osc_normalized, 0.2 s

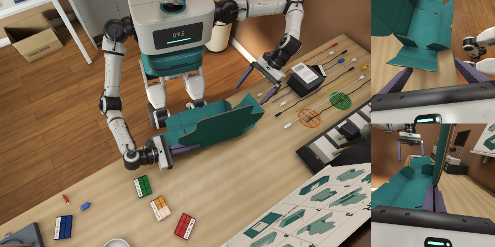R 550 -36 101, -4 98 -21, 100 4 0, 3. L 386 255 106, 21 -55 -81, -95 -30 -4, 128. Base. Camera 840 -159 929, -43 12 -90, 27 96 0

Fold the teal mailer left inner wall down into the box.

[0.003, -0.001, -0.108, 0.000, 0.000, 0.000, 0.99, -0.021, -0.111, 0.022, 0.054, -0.144, -0.279, -1.00, 0.000, 0.000, 0.000]
